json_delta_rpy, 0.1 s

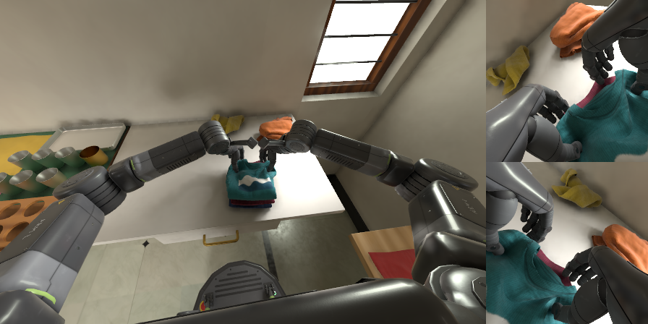R 478 -162 881, -14 14 -98, 98 16 -11, 43, tips 15 18 124, 21 75 125, 4 76 125, -13 76 122, -28 78 109. L 490 -54 881, -17 -10 -98, -92 36 12, 43, tips 15 -17 124, 21 -75 125, 4 -76 125, -13 -76 121, -28 -78 109. Base. Head -8 48. Camera 89 -12 1381, 63 -9 -77, -14 -99 0

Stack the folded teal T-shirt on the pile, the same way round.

{"right": {"position": {"x": 1.7, "y": -0.1, "z": 0.3}}, "left": {"position": {"x": 1.2, "y": -0.5, "z": -0.2}, "grip": 0.44}}
